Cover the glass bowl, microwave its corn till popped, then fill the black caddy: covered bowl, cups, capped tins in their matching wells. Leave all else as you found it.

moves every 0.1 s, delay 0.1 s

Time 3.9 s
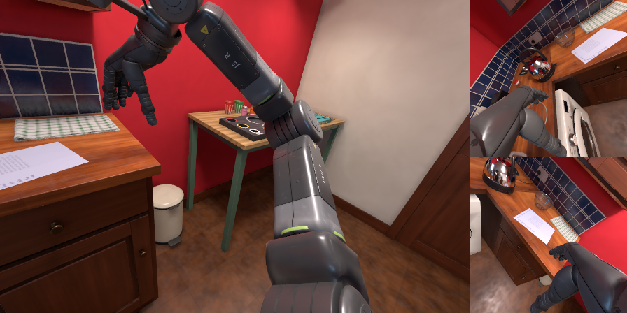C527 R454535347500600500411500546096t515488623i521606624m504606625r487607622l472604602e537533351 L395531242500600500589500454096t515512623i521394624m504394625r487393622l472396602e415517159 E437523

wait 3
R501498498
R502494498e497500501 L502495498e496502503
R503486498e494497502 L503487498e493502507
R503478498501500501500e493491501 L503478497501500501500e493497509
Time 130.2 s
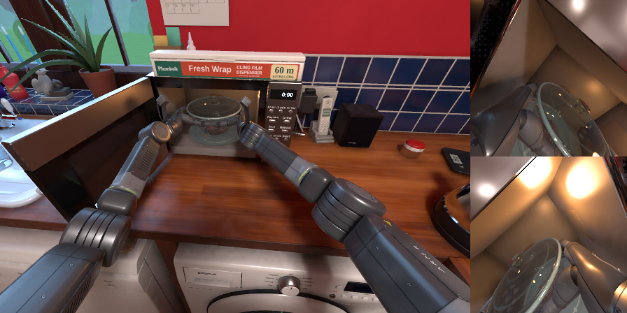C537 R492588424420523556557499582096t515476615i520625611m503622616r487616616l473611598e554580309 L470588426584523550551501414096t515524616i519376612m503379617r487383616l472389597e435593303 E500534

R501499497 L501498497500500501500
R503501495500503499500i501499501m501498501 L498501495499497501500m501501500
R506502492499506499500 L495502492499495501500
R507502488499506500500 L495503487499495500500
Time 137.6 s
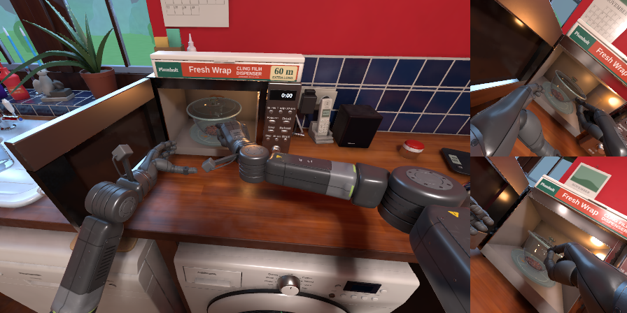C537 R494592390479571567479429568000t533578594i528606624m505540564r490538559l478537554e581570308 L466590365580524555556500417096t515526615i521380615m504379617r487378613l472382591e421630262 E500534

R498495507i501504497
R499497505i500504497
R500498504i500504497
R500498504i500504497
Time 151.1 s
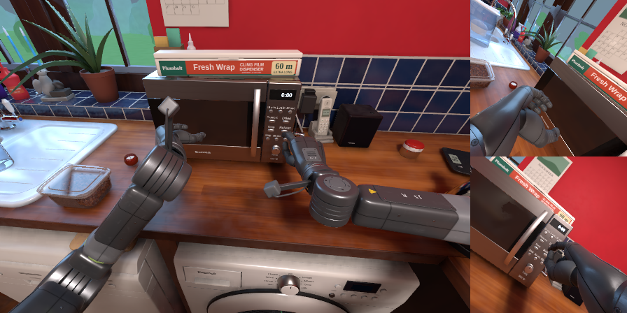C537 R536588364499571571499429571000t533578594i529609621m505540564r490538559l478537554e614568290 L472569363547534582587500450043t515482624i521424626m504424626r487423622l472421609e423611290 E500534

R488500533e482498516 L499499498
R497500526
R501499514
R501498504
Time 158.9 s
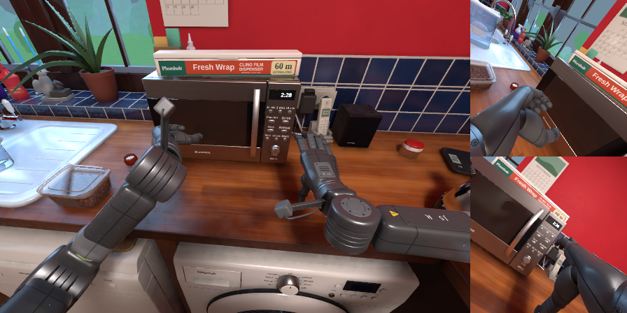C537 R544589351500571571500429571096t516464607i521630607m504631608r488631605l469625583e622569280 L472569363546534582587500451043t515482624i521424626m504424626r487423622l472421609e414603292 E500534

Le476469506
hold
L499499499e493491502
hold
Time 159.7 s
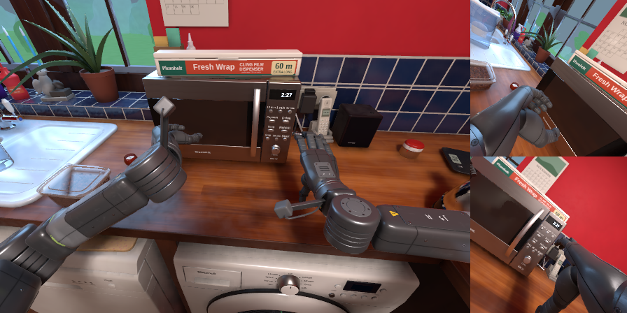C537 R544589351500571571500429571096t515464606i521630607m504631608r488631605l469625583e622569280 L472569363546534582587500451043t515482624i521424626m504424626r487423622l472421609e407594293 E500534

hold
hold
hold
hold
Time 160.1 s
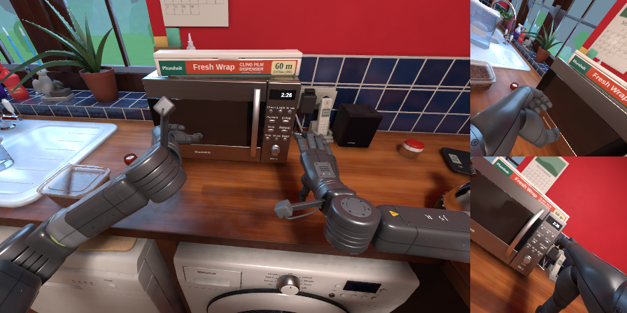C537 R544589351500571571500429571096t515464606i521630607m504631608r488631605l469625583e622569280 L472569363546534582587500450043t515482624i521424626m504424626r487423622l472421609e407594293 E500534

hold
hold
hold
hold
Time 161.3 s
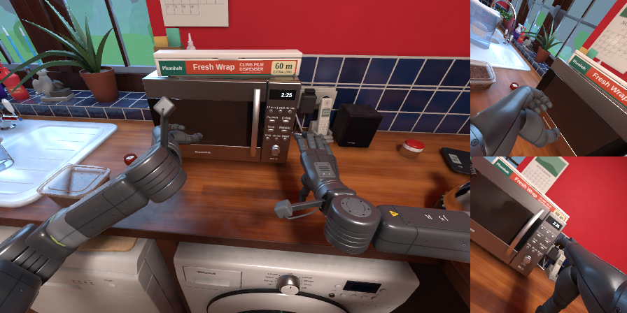C537 R544589351500571571500429571096t515464606i521630607m504631608r488631605l469625583e622569280 L472569363546534582587500450043t515482624i521424626m504424626r487423622l472421609e407594293 E500534

hold
hold
hold
hold
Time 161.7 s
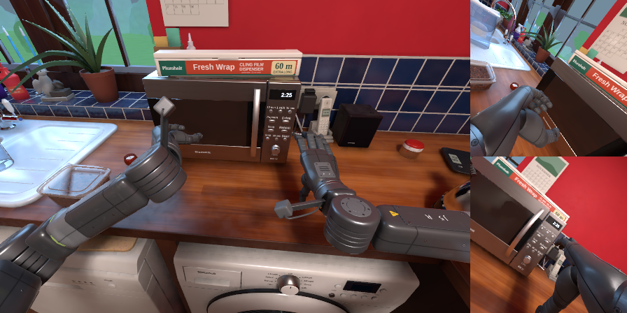C537 R544589351500571571500429571096t515464606i521630607m504631608r488631605l469625583e622569280 L472569363546534582587500450043t515482624i521424626m504424626r487423622l472421609e407594293 E500534

hold
hold
hold
hold
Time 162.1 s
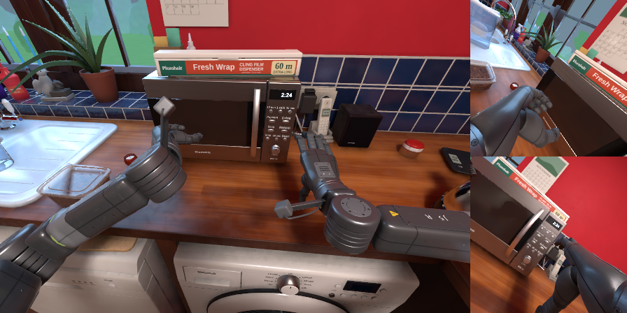C537 R544589351500571571500429571096t515464606i521630607m504631608r488631605l469625583e622569280 L472569363546534582587500450043t515482624i521424626m504424626r487423622l472421609e407594293 E500534

hold
hold
hold
hold
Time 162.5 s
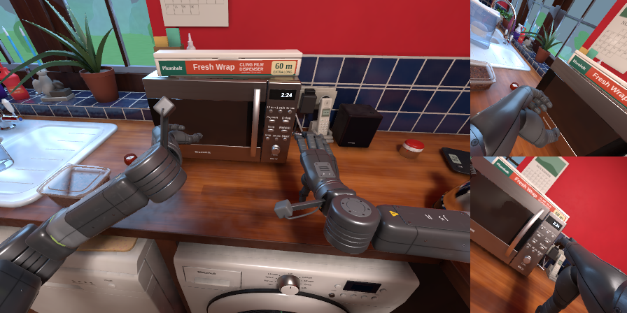C537 R544589351500571571500429571096t515464606i521630607m504631608r488631605l469625583e622569280 L472569363546534582587500450043t515482624i521424626m504424626r487423622l472421609e407594293 E500534

hold
hold
hold
hold
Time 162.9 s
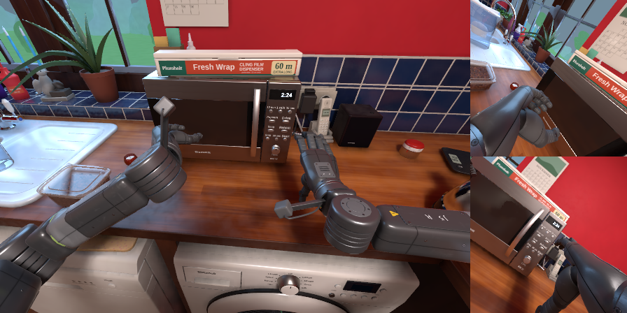C537 R544589351500571571500429571096t515464606i521630607m504631608r488631605l469625583e622569280 L472569363546534582587500450043t515482624i521424626m504424626r487423622l472421609e407594293 E500534

hold
hold
hold
hold
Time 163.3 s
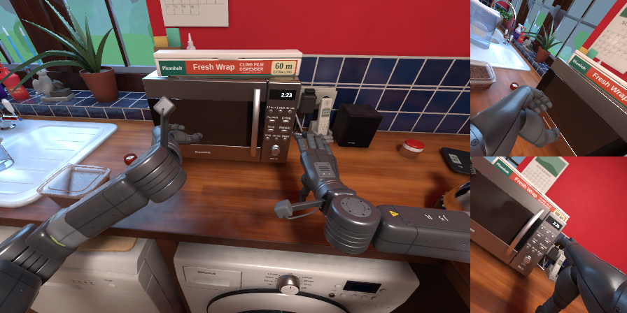C537 R544589351500571571500429571096t515464606i521630607m504631608r488631605l469625583e622569280 L472569363546534582587500450043t515482624i521424626m504424626r487423622l472421609e407594293 E500534

hold
hold
hold
hold
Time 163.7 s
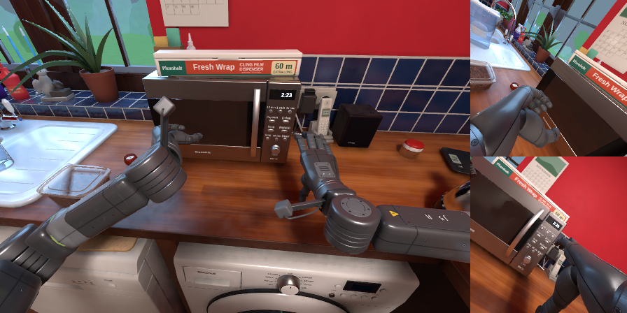C537 R544589351500571571500429571096t515464606i521630607m504631608r488631605l469625583e622569280 L472569363546534582587500450043t515482624i521424626m504424626r487423622l472421609e407594293 E500534

hold
hold
hold
hold
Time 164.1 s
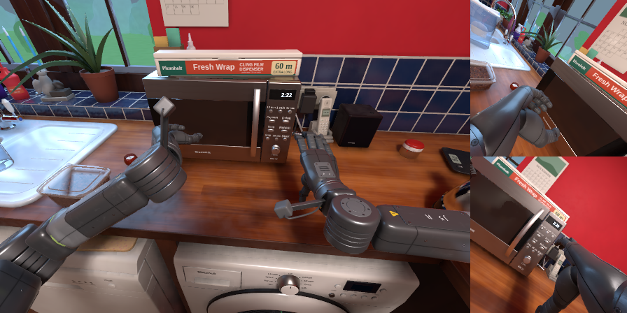C537 R544589351500571571500429571096t515464606i521630607m504631608r488631605l469625583e622569280 L472569363546534582587500450043t515482624i521424626m504424626r487423622l472421609e407594293 E500534

hold
hold
hold
hold
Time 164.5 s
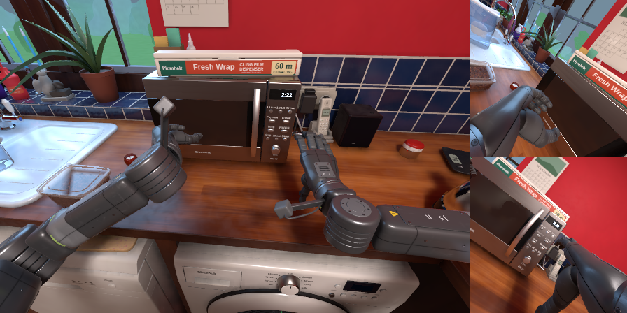C537 R544589351500571571500429571096t515464606i521630607m504631608r488631605l469625583e622569280 L472569363546534582587500450043t515482624i521424626m504424626r487423622l472421609e407594293 E500534

hold
hold
hold
hold
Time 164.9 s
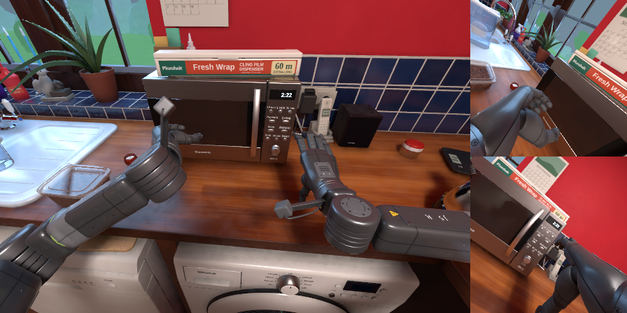C537 R544589351500571571500429571096t515464606i521630607m504631608r488631605l469625583e622569280 L472569363546534582587500450043t515482624i521424626m504424626r487423622l472421609e407594293 E500534

hold
hold
hold
hold
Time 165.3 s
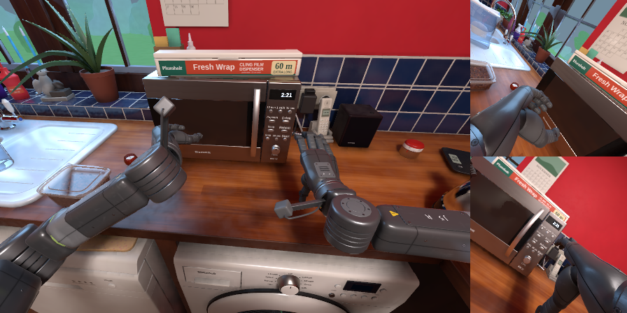C537 R544589351500571571500429571096t515464606i521630607m504631608r488631605l469625583e622569280 L472569363546534582587500450043t515482624i521424626m504424626r487423622l472421609e407594293 E500534

hold
hold
hold
hold
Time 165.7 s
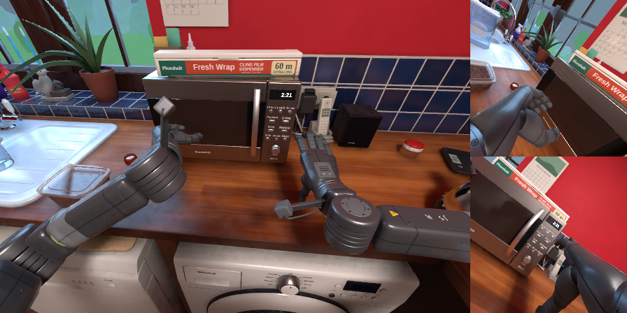C537 R544589351500571571500429571096t515464606i521630607m504631608r488631605l469625583e622569280 L472569363546534582587500450043t515482624i521424626m504424626r487423622l472421609e407594293 E500534

hold
hold
hold
hold
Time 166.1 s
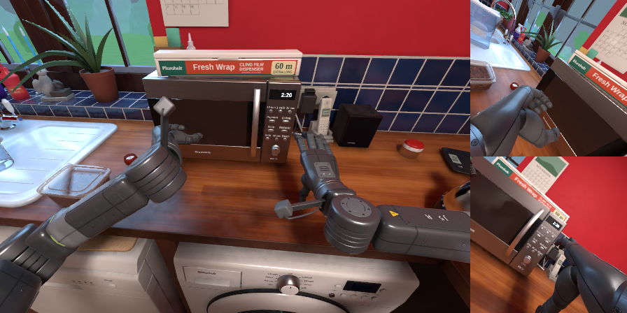C537 R544589351500571571500429571096t515464606i521630607m504631608r488631605l469625583e622569280 L472569363546534582587500450043t515482624i521424626m504424626r487423622l472421609e407594293 E500534

hold
hold
hold
hold
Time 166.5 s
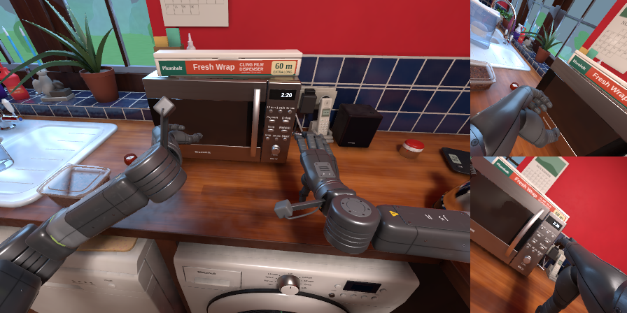C537 R544589351500571571500429571096t515464606i521630607m504631608r488631605l469625583e622569280 L472569363546534582587500450043t515482624i521424626m504424626r487423622l472421609e407594293 E500534

hold
hold
hold
hold
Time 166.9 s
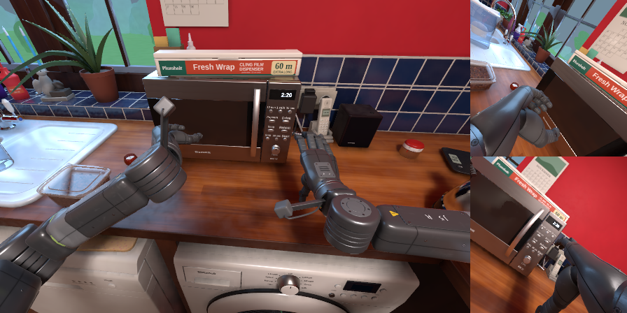C537 R544589351500571571500429571096t515464606i521630607m504631608r488631605l469625583e622569280 L472569363546534582587500450043t515482624i521424626m504424626r487423622l472421609e407594293 E500534

hold
hold
hold
hold
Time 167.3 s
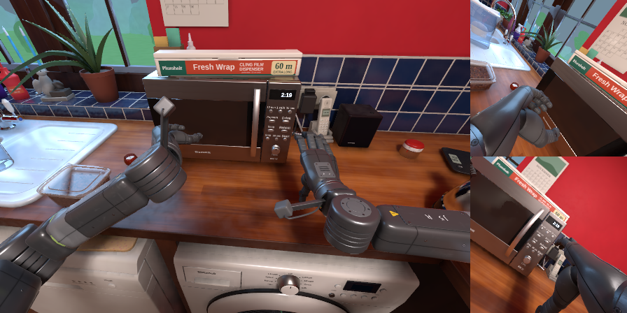C537 R544589351500571571500429571096t515464606i521630607m504631608r488631605l469625583e622569280 L472569363546534582587500450043t515482624i521424626m504424626r487423622l472421609e407594293 E500534

hold
hold
hold
hold
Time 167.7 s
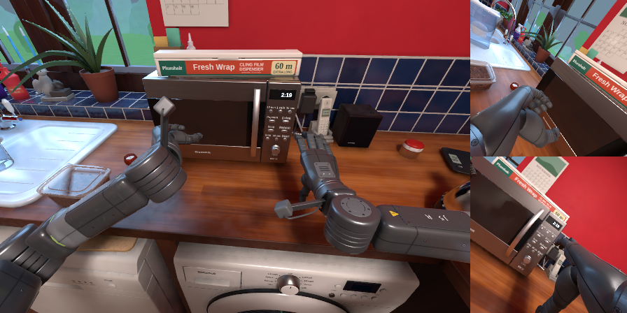C537 R544589351500571571500429571096t515464606i521630607m504631608r488631605l469625583e622569280 L472569363546534582587500450043t515482624i521424626m504424626r487423622l472421609e407594293 E500534

hold
hold
hold
hold
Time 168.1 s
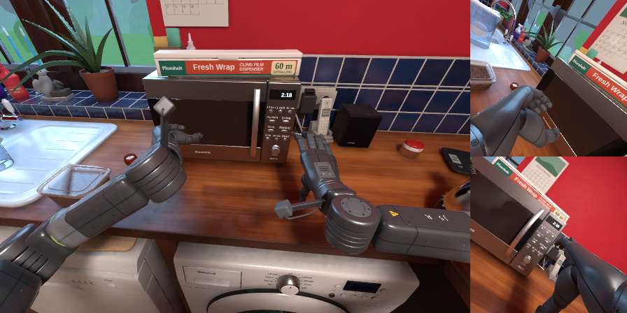C537 R544589351500571571500429571096t515464606i521630607m504631608r488631605l469625583e622569280 L472569363546534582587500450043t515482624i521424626m504424626r487423622l472421609e407594293 E500534

hold
hold
hold
hold
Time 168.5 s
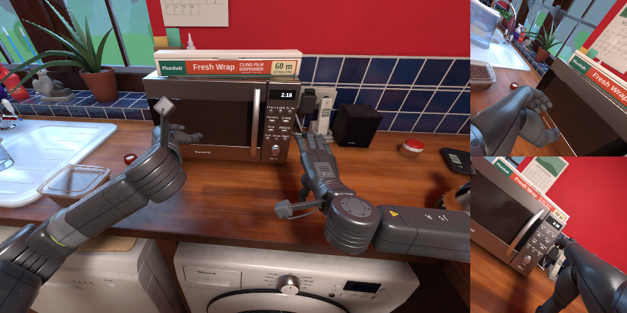C537 R544589351500571571500429571096t515464606i521630607m504631608r488631605l469625583e622569280 L472569363546534582587500450043t515482624i521424626m504424626r487423622l472421609e407594293 E500534

hold
hold
hold
hold
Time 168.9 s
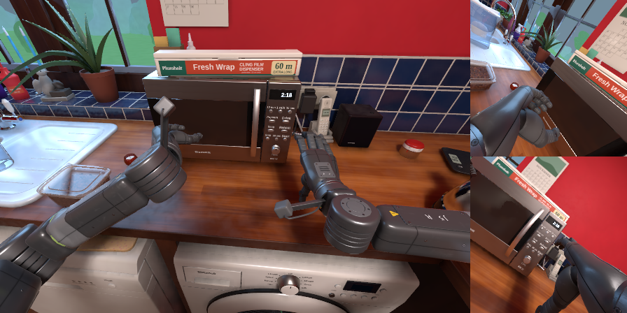C537 R544589351500571571500429571096t515464606i521630607m504631608r488631605l469625583e622569280 L472569363546534582587500450043t515482624i521424626m504424626r487423622l472421609e407594293 E500534

hold
hold
hold
hold
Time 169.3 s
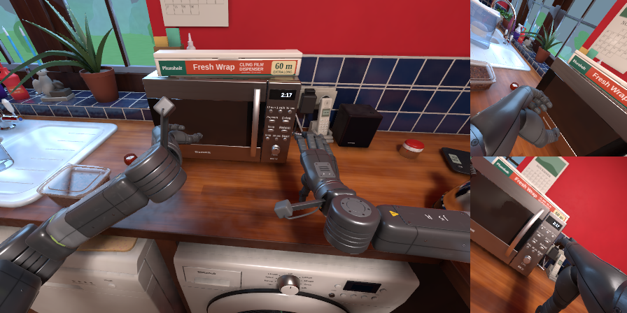C537 R544589351500571571500429571096t515464606i521630607m504631608r488631605l469625583e622569280 L472569363546534582587500450043t515482624i521424626m504424626r487423622l472421609e407594293 E500534

hold
hold
hold
hold
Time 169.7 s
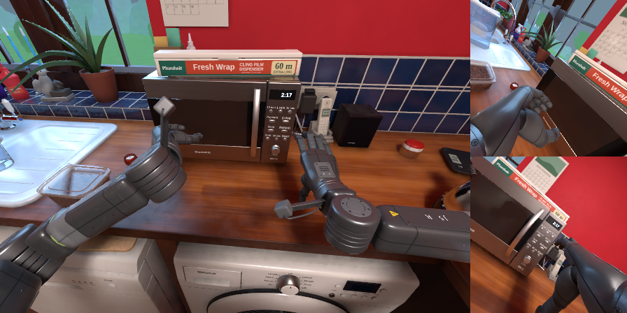C537 R544589351500571571500429571096t515464606i521630607m504631608r488631605l469625583e622569280 L472569363546534582587500450043t515482624i521424626m504424626r487423622l472421609e407594293 E500534

hold
hold
hold
hold
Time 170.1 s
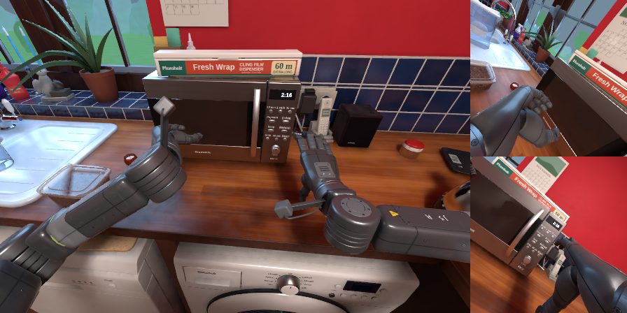C537 R544589351500571571500429571096t515464606i521630607m504631608r488631605l469625583e622569280 L472569363546534582587500450043t515482624i521424626m504424626r487423622l472421609e407594293 E500534

hold
hold
hold
hold
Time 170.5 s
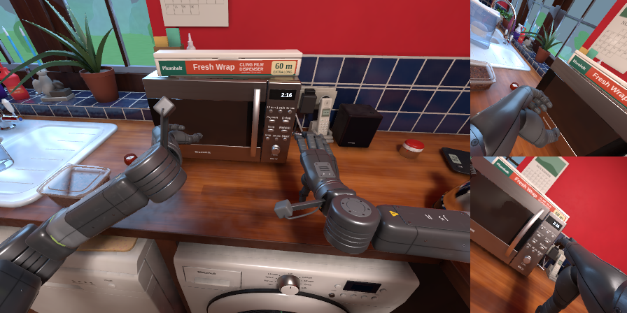C537 R544589351500571571500429571096t515464606i521630607m504631608r488631605l469625583e622569280 L472569363546534582587500450043t515482624i521424626m504424626r487423622l472421609e407594293 E500534

hold
hold
hold
hold
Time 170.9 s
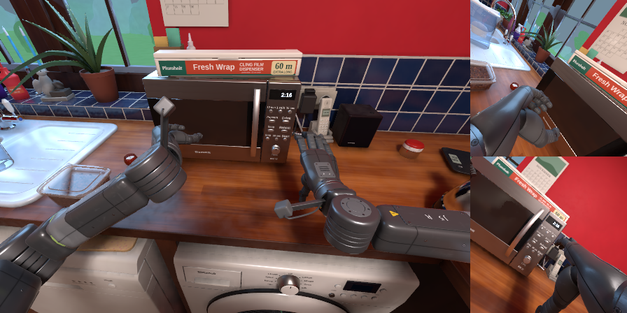C537 R544589351500571571500429571096t515464606i521630607m504631608r488631605l469625583e622569280 L472569363546534582587500450043t515482624i521424626m504424626r487423622l472421609e407594293 E500534

hold
hold
hold
hold
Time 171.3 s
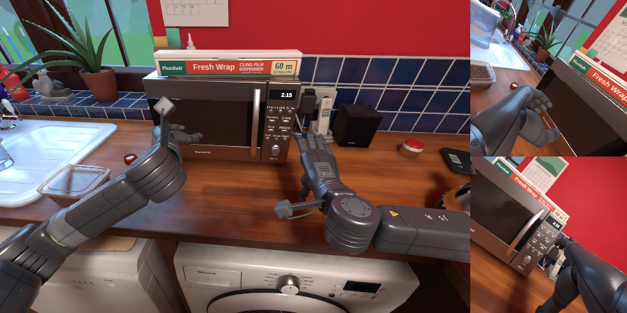C537 R544589351500571571500429571096t515464606i521630607m504631608r488631605l469625583e622569280 L472569363546534582587500450043t515482624i521424626m504424626r487423622l472421609e407594293 E500534

hold
hold
hold
hold
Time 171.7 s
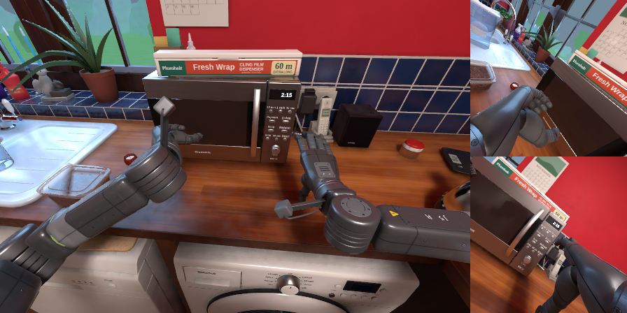C537 R544589351500571571500429571096t515464606i521630607m504631608r488631605l469625583e622569280 L472569363546534582587500450043t515482624i521424626m504424626r487423622l472421609e407594293 E500534

hold
hold
hold
hold
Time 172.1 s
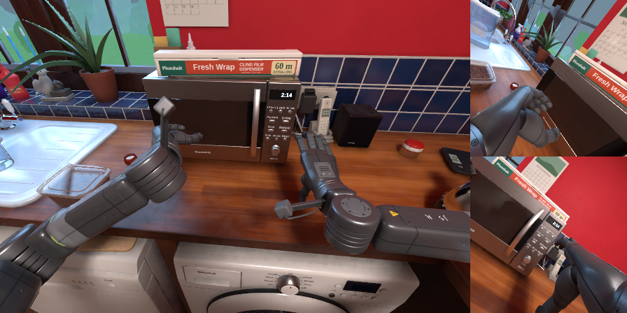C537 R544589351500571571500429571096t515464606i521630607m504631608r488631605l469625583e622569280 L472569363546534582587500450043t515482624i521424626m504424626r487423622l472421609e407594293 E500534

hold
hold
hold
hold
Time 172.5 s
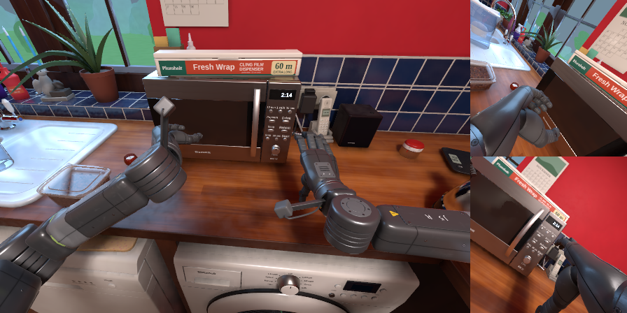C537 R544589351500571571500429571096t515464606i521630607m504631608r488631605l469625583e622569280 L472569363546534582587500450043t515482624i521424626m504424626r487423622l472421609e407594293 E500534

hold
hold
hold
hold
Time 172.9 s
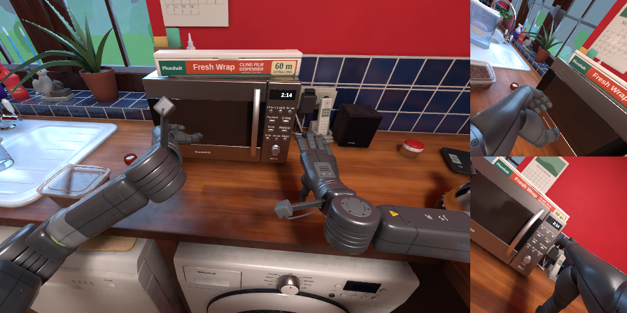C537 R544589351500571571500429571096t515464606i521630607m504631608r488631605l469625583e622569280 L472569363546534582587500450043t515482624i521424626m504424626r487423622l472421609e407594293 E500534

hold
hold
hold
hold
